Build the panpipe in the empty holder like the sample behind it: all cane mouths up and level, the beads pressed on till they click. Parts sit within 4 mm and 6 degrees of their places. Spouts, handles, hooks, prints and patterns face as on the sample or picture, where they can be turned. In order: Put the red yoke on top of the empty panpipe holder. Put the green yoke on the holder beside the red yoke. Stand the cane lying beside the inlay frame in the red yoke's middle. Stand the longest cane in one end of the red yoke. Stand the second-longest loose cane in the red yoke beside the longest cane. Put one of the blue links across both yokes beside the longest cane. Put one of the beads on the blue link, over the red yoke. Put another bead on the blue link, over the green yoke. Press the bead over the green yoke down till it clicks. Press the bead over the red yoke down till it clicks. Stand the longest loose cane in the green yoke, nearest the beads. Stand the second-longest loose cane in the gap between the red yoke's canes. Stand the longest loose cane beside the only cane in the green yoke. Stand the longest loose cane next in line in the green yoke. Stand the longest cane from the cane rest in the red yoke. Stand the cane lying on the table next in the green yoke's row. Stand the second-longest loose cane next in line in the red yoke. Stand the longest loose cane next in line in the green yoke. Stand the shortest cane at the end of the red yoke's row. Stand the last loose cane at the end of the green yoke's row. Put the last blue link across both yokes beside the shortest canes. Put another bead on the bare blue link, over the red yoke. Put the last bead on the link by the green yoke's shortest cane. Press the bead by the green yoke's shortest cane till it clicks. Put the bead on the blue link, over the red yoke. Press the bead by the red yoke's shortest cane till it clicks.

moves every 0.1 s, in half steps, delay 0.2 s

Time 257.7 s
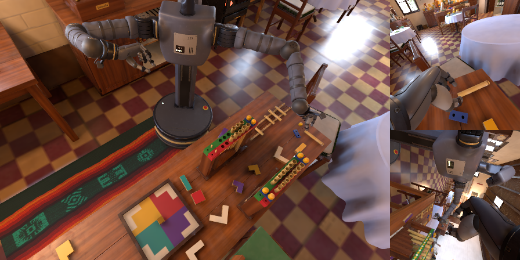C558 R464654421581544462543498590014t515527624i515567625m506543574r490540566l479539560e373659471 L678729404528591470424502435017t515476624i515431625m506456574r490460566l478461559e636665475

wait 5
L501504498
hold
hold
hold
L500510496
L500518496
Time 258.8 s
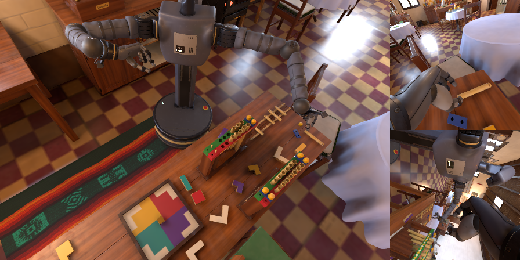C558 R464654421581544462543498590014t515527624i515567625m506543574r490540566l479539560e373659471 L680730405528591468425500434017t515476624i515431625m506456574r490460566l478461559e637665476

L501532494
L503544493t500496500i500503500
L503544493i500504500
L500538496t500496500
L499526497t500496500i500504500
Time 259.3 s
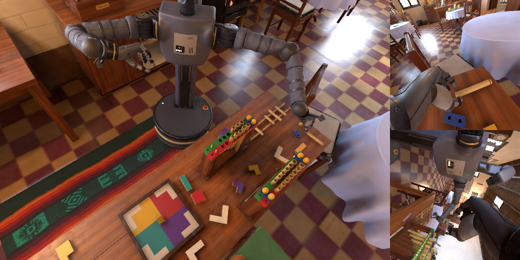C558 R464654421581544462543498590014t515527624i515567625m506543574r490540566l479539560e373659471 L680737404528591468425500434014t515474624i515432625m506456574r490460566l478461559e636666474

L501516498i500504500
Lt500497500i500504500
L503508499502498501500t499496500i500504500
L504508497t499496500i500504500
Lt499495500i500504500
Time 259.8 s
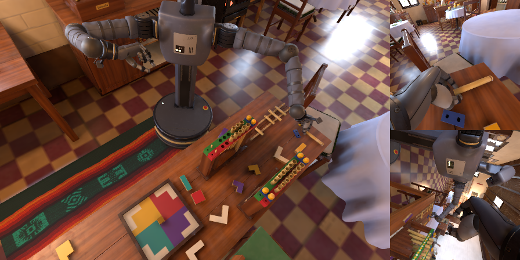C558 R464654421581544462543498590014t515527624i515567625m506543574r490540566l479539560e373659471 L679741404528590468425500434007t516470624i516438625m506456574r490460566l478461559e635667472

Lt499499500i500501500
Lt500495498i501504498r500500499l501500500
Lt500490497i501508497m500500497r500500497l501500498
L503502499t501487496i502510497
L503492499m500500497r500500497l501500497
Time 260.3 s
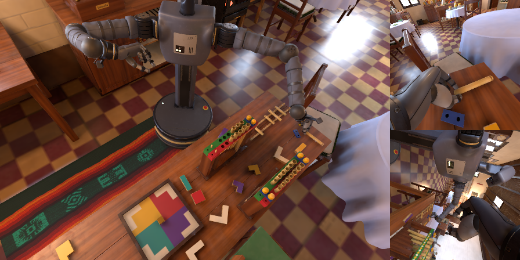C558 R464654421581544462543498590014t515527624i515567625m506543574r490540566l479539560e373659471 L679741404528591468426500433005t516468625i516441625m506456574r490460566l479461559e635667471

L500474496503502499500t500491497i501508497m500500497r500500497
L492458494504504497500t500495499i500505498m500500497r500500497l500500498
L475448488509510495500t500496499i500504499m500500497r500500497l500500498
L460446481515516492500m500500497r500499498
L447446476520520490500t501495499i501505499l500499499
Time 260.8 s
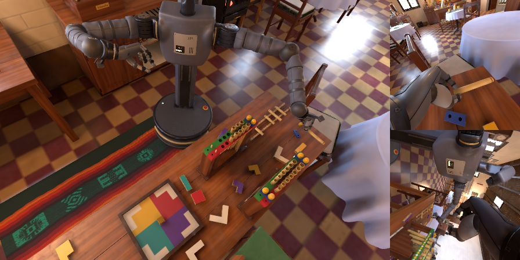C558 R464654421581544462543498590014t515527624i515567625m506543574r490540566l479539560e373659471 L678734404528591470424502435004t515467624i516441625m506456569r490460561l479460555e636666473

L438448473525524489500t501494498i501507498m500500498l500499499
L432448471527526488500t501493498m500500498r499499498l500499499
L430448470526528486500t501491497i501508497m500499498l500499498
L430448470526528488500t501490498i501509497m500499498r500499498
L429450472526526488500t501489497i502510496r500499498l500499498
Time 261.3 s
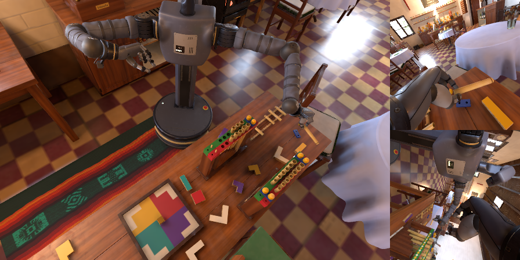C558 R464654421581544462543498590014t515527624i515567625m506543574r490540566l479539560e373659471 L663719398533593482414522455004t515467624i516441625m506456565r490459558l478459553e635663471

L431450472526526488500m500500498
L432450471526526488500t501493498i501507498r500499499e490472484
L432448471527526488500t501496499i500504499m500501500r500499500l501501501
L429448472528526487500m500501502r500500502
L429450472526528486500m500501503l501501502
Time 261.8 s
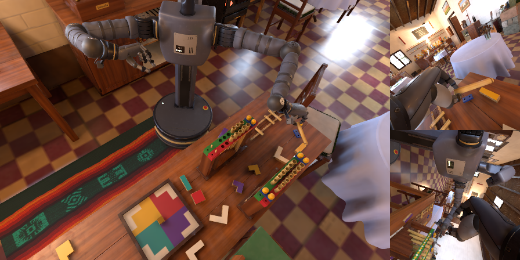C558 R464654421581544462543498590014t515527624i515567625m506543574r490540566l479539560e373659471 L644704392541591495410540484004t515467624i516440625m507455563r490457556l478458551e631658463

L429450472526528488500r500501502e478452481
L431450472526526488500e473436483
L431448472526526488500e468434483
L429450472527526488500e467442485
L429450472527526488500e467448487
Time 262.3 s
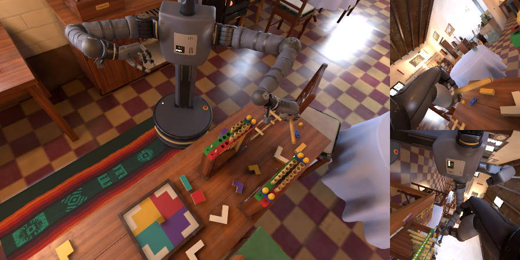C558 R464654421581544462543498590014t515527624i515567625m506543574r490540566l479539560e373659471 L626689386552585504416551517004t516467624i516440625m507456566r490458559l479459553e622647453

L431450472526526488500e467454489
L431450472526526488500e468456492
L429450473526528488500e468458494
L429450473526528488500e466456497
L430450474526526488500
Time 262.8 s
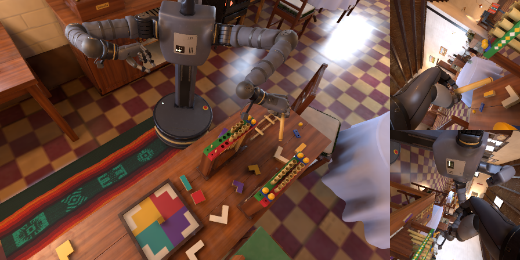C558 R464654421581544462543498590014t515527624i515567625m506543574r490540566l479539560e373659471 L608675380563577510430552549004t516467624i516440625m507456566r490458559l479459553e610634446

L431450472526526488500
L429450472526528488500
L430450474526528488500
L430450474526526488500e462458506
L430452474526526488500e459458507
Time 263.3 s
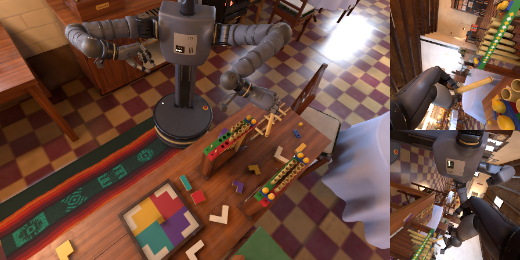C558 R464654421581544462543498590014t515527624i515567625m506543574r490540566l479539560e373659471 L589660374575566510452544576004t516467624i516440625m507456566r490458559l479459553e598625442

L429456473526528488500e461462508
L430462476526528488500
L430474474526528488500
L432486475526526488500
L430500474526526488500
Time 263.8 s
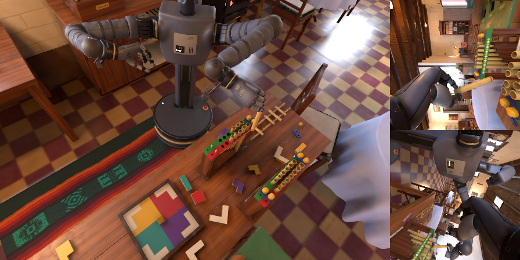C558 R464654421581544462543498590014t515527624i515567625m506543574r490540566l479539560e373659471 L571647368584554504477528593004t516467624i516440625m507456566r490458559l479459553e584617440

L430510474526526488500
L436518477525526489500e470490499
L444522478522524490500e475490502
L459520483516516494500
L475514488509510495500
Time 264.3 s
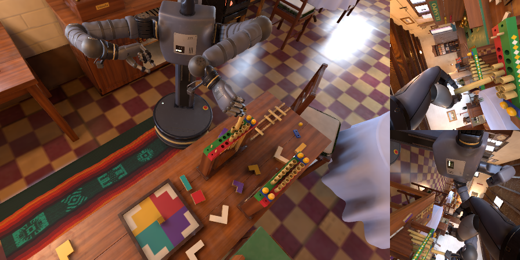C558 R464654421581544462543498590014t515527624i515567625m506543574r490540566l479539560e373659471 L553648363589545495502506600004t516467624i516440625m507456566r490458559l479459553e573617436

L488510492
L497506496502502501500
hold
L500502496500500500500
hold
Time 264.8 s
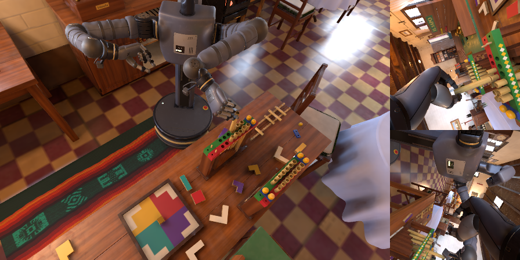C558 R464654421581544462543498590014t515527624i515567625m506543574r490540566l479539560e373659471 L548650361590542492509500600004t516467624i516440625m507456566r490458559l479459553e569618435

L499504497502500501500
L499508497501500503500
L499516497502500505500
L500526496502500505500
L500532496
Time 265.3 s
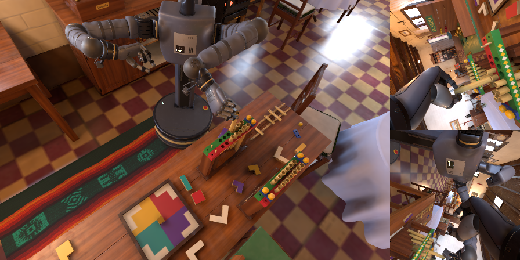C558 R464654421581544462543498590014t515527624i515567625m506543574r490540566l479539560e373659471 L548651361590543492509500600004t516467624i516440625m507456566r490458559l479459553e569618435

L498532495
L500522496
L499514497
hold
hold
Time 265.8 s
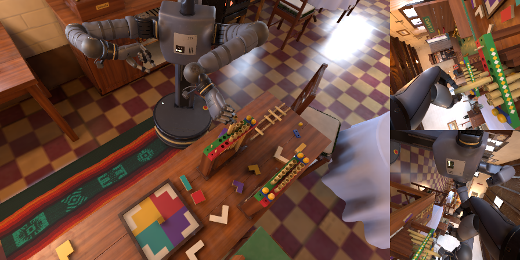C558 R464654421581544462543498590014t515527624i515567625m506543574r490540566l479539560e373659471 L548657361589545492509499600004t516467624i516440625m507456566r490458559l479459553e570621433

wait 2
L500506496
L500508496
L500514496502500501500
L500516496
L499516497
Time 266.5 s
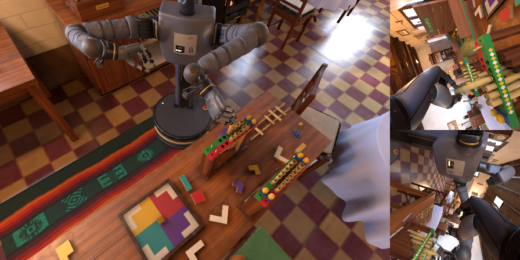C558 R464654421581544462543498590014t515527624i515567625m506543574r490540566l479539560e373659471 L548658361589545492509499600004t516467624i516440625m507456566r490458559l479459553e570621433

L499514497
hold
L500506496
hold
hold
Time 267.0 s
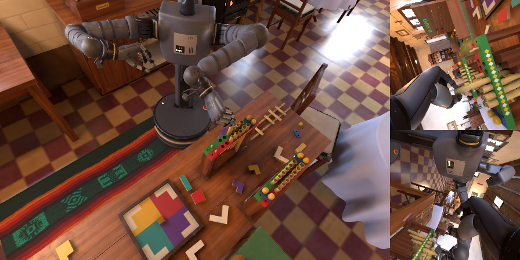C558 R464654421581544462543498590014t515527624i515567625m506543574r490540566l479539560e373659471 L548661361589545492509499600004t516467624i516440625m507456566r490458559l479459553e570622432

L499518497e507488510
L499536497e508494506
L498562495e508508497
L498580495e509518491
L499580497501500503500e509518491
L499562497t500497499i501504499m500500501
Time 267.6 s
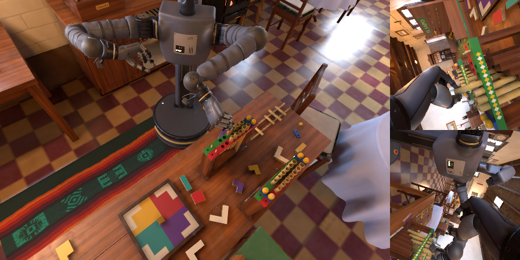C558 R464654421581544462543498590014t515527624i515567625m506543574r490540566l479539560e373659471 L548670361589545492509499600004t516467624i516440625m507456566r490458559l479459553e570624431

L499538497t500499500i500501500
L499520497t500501500i500499500m500500499
Lt500502500i499498500m500500499
Lt500503500i499497500
L500504496
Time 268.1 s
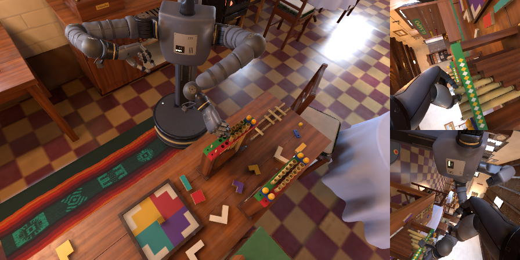C558 R464654421581544462543498590014t515527624i515567625m506543574r490540566l479539560e373659471 L548681361588546492509499600006t516468625i516439625m507456566r490458559l479459553e570630428

Li500498500m500500502r500500502l500500502
Lm500500505l500500503
Ll500500503
L499500497m499499504r500500502
L499492497m499500502l500500502
L503480499m500500502r500500502
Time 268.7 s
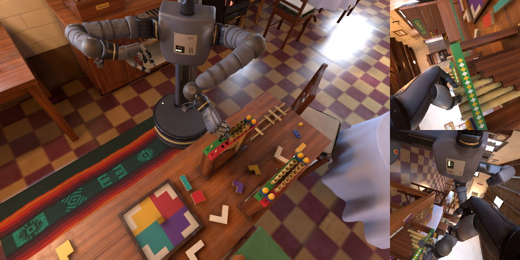C558 R464654421581544462543498590014t515527624i515567625m506543574r490540566l479539560e373659471 L548681361588546493509499600009t516471624i515436625m507456569r490458561l478459556e570630428

L510468502503502504500m500500502r500500502
L524462511505504509500t500504500i500496500m500500502l500501501
L543460522508506517500m500500502r500500502
L561466531511510523500e606466561
L573476538515512529500r500501501l501501501e623478573
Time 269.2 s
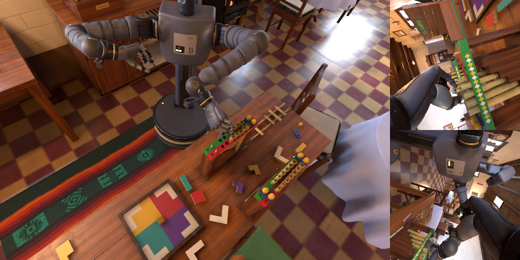C558 R464654421581544462543498590014t515527624i515567625m506543574r490540566l479539560e373659471 L550675362587549492511497599011t516472625i515435626m506456573r490458564l478460558e574627430

L578486541517514530500r500501501e629496578
L578492541516514532500e625514582
L575496537516514532500e614526582
L572500536516512532500e602536580
L568504534516512532500e589540579
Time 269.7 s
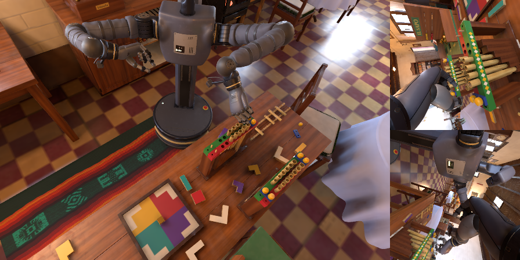C558 R464654421581544462543498590014t515527624i515567625m506543574r490540566l479539560e373659471 L568669373571570491524489597015t515475624i516432626m506456574r490459566l479461559e604625446

L566512533517514530500
L564522532517514530500
L562536529516514532500
L559552525516514532500
L557564524516514532500
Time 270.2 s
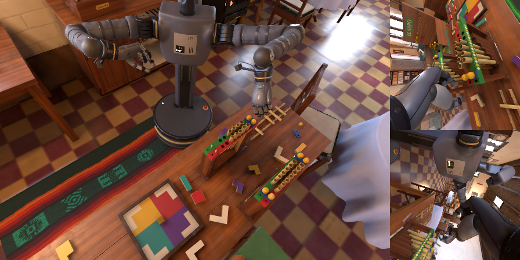C558 R464654421581544462543498590014t515527624i515567625m506543574r490540566l479539560e373659471 L586671383547588495540484590015t515475624i516432626m506456574r490459566l479461559e625637463

L553572523519512531500
L550578521519512531500
L546584519516514532500
L543586518516514532500
L540586514516514532500
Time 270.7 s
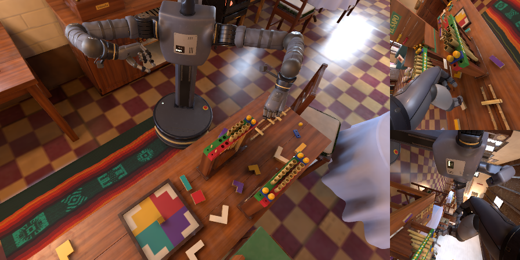C558 R464654421581544462543498590014t515527624i515567625m506543574r490540566l479539560e373659471 L600688390520598505555484582015t515475624i516432626m506456574r490459566l479461559e635653474

L536588512516514532500
L533588511514514531500
L528588506517514530500
L522584504515514529500
L517578501513512528500
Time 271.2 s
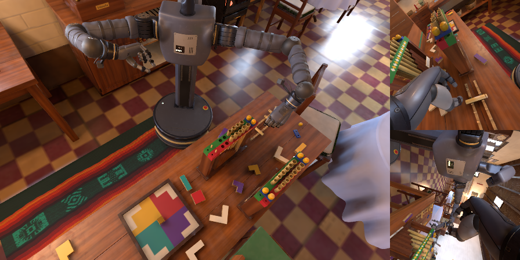C558 R464654421581544462543498590014t515527624i515567625m506543574r490540566l479539560e373659471 L609710395492598519569491572015t515475624i516432626m506456574r490459566l479461559e637661477

L511562501510510522500
L507542499507506514500
L504524497505504509500
L502512496
hold
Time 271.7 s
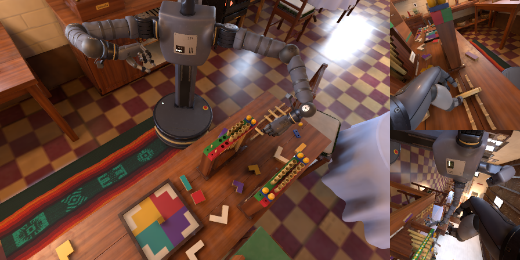C558 R464654421581544462543498590014t515527624i515567625m506543574r490540566l479539560e373659471 L612727397474591531577500564015t515475624i516432626m506456574r490459566l479461559e633665467

hold
L502508496
L503518495501498498500
L501534494
L501544494t500495500i500504500
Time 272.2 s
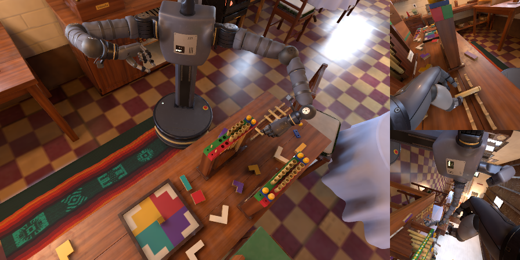C558 R464654421581544462543498590014t515527624i515567625m506543574r490540566l479539560e373659471 L612729397473591532577500564015t515475624i516432626m506456574r490459566l479461559e632666465

L503546495i500505500
L503540495t500495500i500505500
L502528496t499496500i500505500
L502516496t499496500i500506500
Lt500496500i501506500
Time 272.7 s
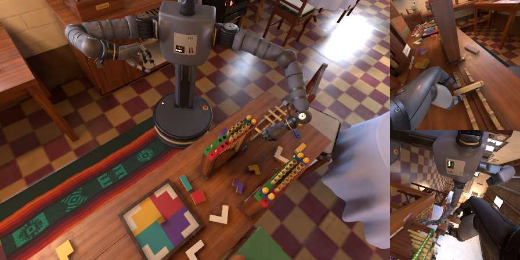C558 R464654421581544462543498590014t515527624i515567625m506543574r490540566l479539560e373659471 L612739396473591532577500564008t516469624i516437626m506456574r490459566l479461559e631669462

Lt500495500i500506500e511504523
Lt501496499i501504499
Lt501492497i501508497m500500498r500500498l500499498
Lt501488496i502512495m500500497r500500497l501500497
Lm500500497l501500497
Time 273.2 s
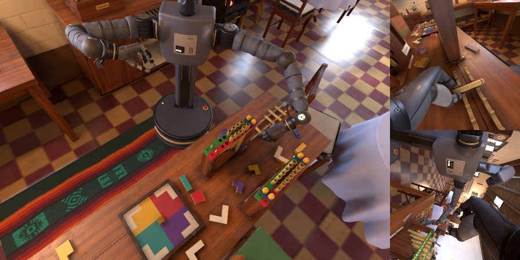C558 R464654421581544462543498590014t515527624i515567625m506543574r490540566l479539560e373659471 L612740396473591532577500564003t515467625i516441626m506456574r490459566l479461559e631671462

Lt501488496i502512496m500500497r500500497l501500497
L501498498t501487496m500500497r500500497
L501488498m500500497l500500498
L502472496501500498500t501488497m500500497r500500497l500500498
L500456496500498496500
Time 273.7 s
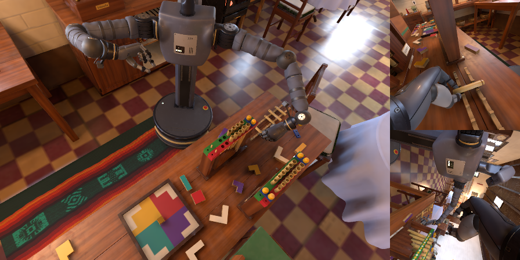C558 R464654421581544462543498590014t515527624i515567625m506543574r490540566l479539560e373659471 L612739396473591532577500564002t515466624i516442626m506456569r491460561l480461555e631670463

L496438494496496489500m500500497r499499497l500499498
L494424495492494483500
L488412492489490477500t502488496m500500497
L483404490488486473500r500499499l500499499
L478402485488486470500
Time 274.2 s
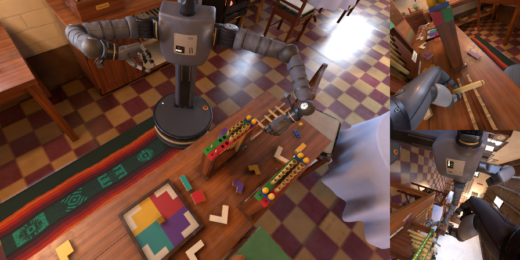C558 R464654421581544462543498590014t515527624i515567625m506543574r490540566l479539560e373659471 L612723396481594528574495567002t515466625i516442626m507456565r490459557l479460552e634666469

L473402483486486469500
L468402479486486469500m500499499r500499499l500499499e504478520
L466402478486486469500e499470506
L462404473486486469500
L460406472488486470500
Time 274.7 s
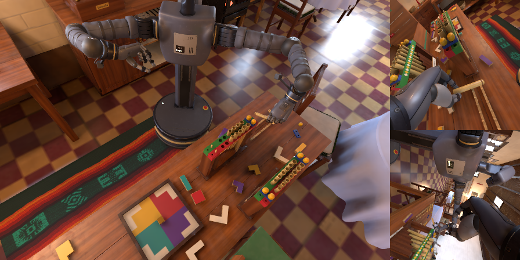C558 R464654421581544462543498590014t515527624i515567625m506543574r490540566l479539560e373659471 L606696392505599514562486577002t515466624i516442626m507455563r490458556l478458551e636660475

L456406471488486470500
L453410467488486470500
L450414466488486470500
L448418465488486470500e461436464
L445432461486486469500e456434466
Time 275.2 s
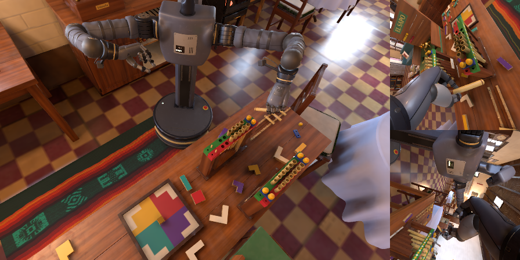C558 R464654421581544462543498590014t515527624i515567625m506543574r490540566l479539560e373659471 L595671384531595503546482587002t515466624i516442626m507455563r490458556l478458551e630649466

L442446460486486469500
L439466456486486469500
L438480453486486469500
L434490452487486467500
L431494450486486469500
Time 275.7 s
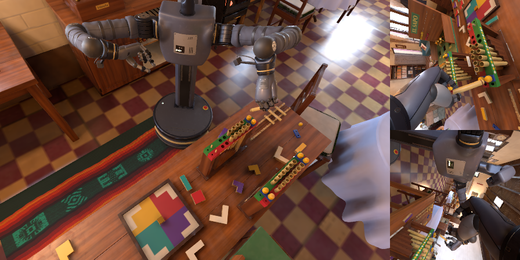C558 R464654421581544462543498590014t515527624i515567625m506543574r490540566l479539560e373659471 L581655374556583497529483594002t515466624i516442626m507455563r490458556l478458551e616633452

L427498448486486469500e414464458
L426502446486486469500e404466460
L423508442487486467500
L423516442486486469500
L428524447487488472500
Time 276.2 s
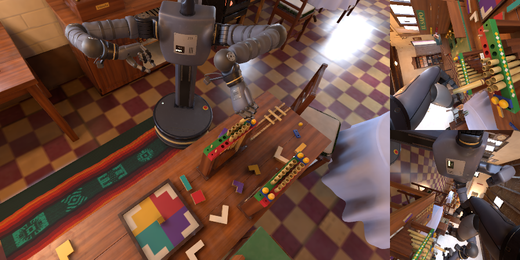C558 R464654421581544462543498590014t515527624i515567625m506543574r490540566l479539560e373659471 L563652362578563497512490599002t515466624i516442626m507455563r490458556l478458551e591625438

L437528451488490474500
L453524463491492481500
L470518475494496489500
L487512485
L497506492499500497500
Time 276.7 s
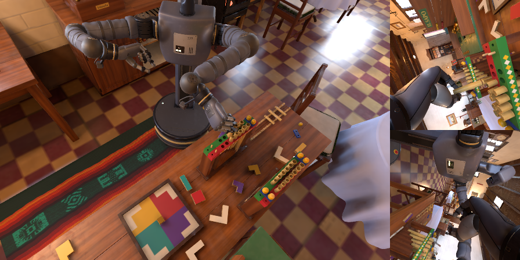C558 R464654421581544462543498590014t515527624i515567625m506543574r490540566l479539560e373659471 L547657351590544500501499600002t515466624i516442626m507455563r490458556l478458551e563630427

hold
hold
hold
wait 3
L499504493
hold
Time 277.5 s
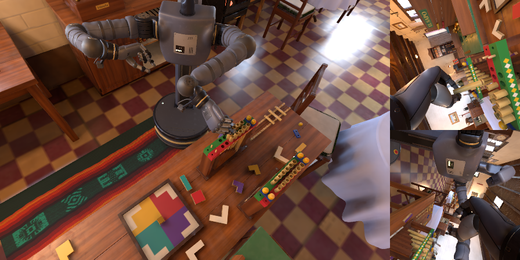C558 R464654421581544462543498590014t515527624i515567625m506543574r490540566l479539560e373659471 L546657350591542500500500600002t515466624i516442626m507455563r490458556l478458551e560631426

hold
hold
L499504497498500499500
L499508497497500496500
L499518497496500494500
L499530497496500494500
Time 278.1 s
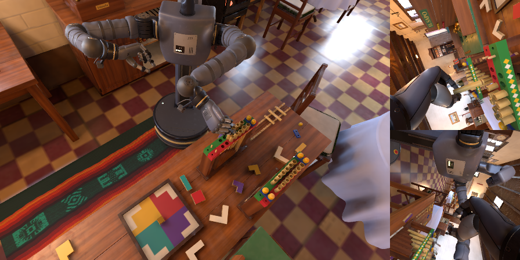C558 R464654421581544462543498590014t515527624i515567625m506543574r490540566l479539560e373659471 L546658350591542499500501600002t515466624i516442626m507455563r490458556l478458551e559631426

L499536497497500496500
L499536497e512492503
L499526497
L497516496
hold
